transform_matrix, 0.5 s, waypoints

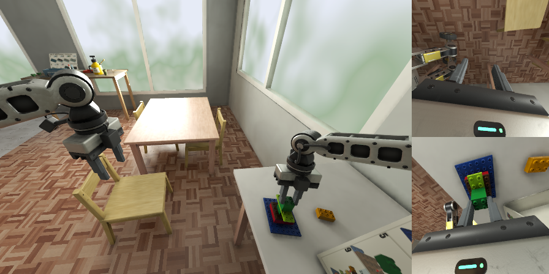R 438 -229 839, -21 0 -98, -1 -100 0, 30. L 383 292 992, 0 0 -100, 100 -5 0, 55. Base. Camera 128 10 1282, 82 9 -57, 11 -99 0
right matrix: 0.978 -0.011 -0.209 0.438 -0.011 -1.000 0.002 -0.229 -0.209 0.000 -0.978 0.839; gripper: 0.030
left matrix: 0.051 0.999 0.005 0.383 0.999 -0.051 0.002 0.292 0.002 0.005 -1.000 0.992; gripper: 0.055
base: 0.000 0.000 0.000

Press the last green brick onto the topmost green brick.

right matrix: 0.978 -0.011 -0.208 0.438 -0.011 -1.000 0.002 -0.228 -0.208 0.001 -0.978 0.838; gripper: 0.055
left matrix: 0.051 0.999 0.006 0.382 0.999 -0.051 0.002 0.292 0.002 0.005 -1.000 0.993
